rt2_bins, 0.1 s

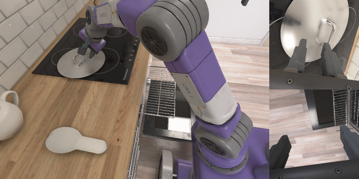R 426 58 1211, 0 0 -100, 0 100 0, 94. L 319 692 1020, 21 52 -83, 26 79 56, 30. Camera -166 368 1426, 60 15 -79, 18 -98 -4

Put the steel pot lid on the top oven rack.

0 128 128 128 128 128 128 0 133 134 123 132 128 126 173
